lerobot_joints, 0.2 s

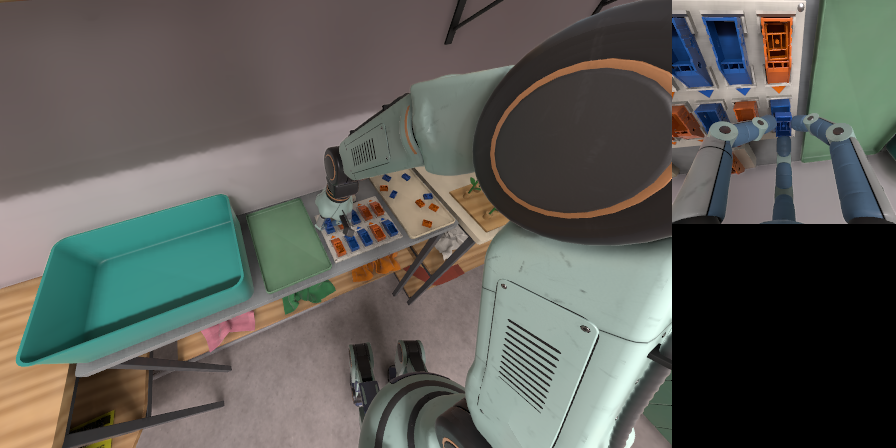R joints -22 15 112 3 31 -60, 428 206 53, 15 17 -97, 18 96 20, 19, tips 0 -18 146, 15 9 146, -14 8 146. Torso joints 174. Camera 50 206 592, 56 -3 -83, -6 -100 0
{"j1.pos": -22.2, "j2.pos": 14.9, "j3.pos": 111.6, "j4.pos": 3.3, "j5.pos": 31.5, "j6.pos": -59.8, "grip.pos": 13, "thumb_x.pos": 0.0, "thumb_y.pos": -18.4, "thumb_z.pos": 145.8, "index_x.pos": 15.0, "index_y.pos": 9.1, "index_z.pos": 146.4, "middle_x.pos": -14.0, "middle_y.pos": 7.9, "middle_z.pos": 145.7, "t1.pos": 174.3}

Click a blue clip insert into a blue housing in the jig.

{"j1.pos": -22.2, "j2.pos": 15.0, "j3.pos": 111.9, "j4.pos": 3.3, "j5.pos": 30.9, "j6.pos": -59.8, "grip.pos": 3, "thumb_x.pos": 0.0, "thumb_y.pos": -14.9, "thumb_z.pos": 144.3, "index_x.pos": 11.2, "index_y.pos": 6.8, "index_z.pos": 144.9, "middle_x.pos": -10.2, "middle_y.pos": 5.4, "middle_z.pos": 143.7, "t1.pos": 174.3}
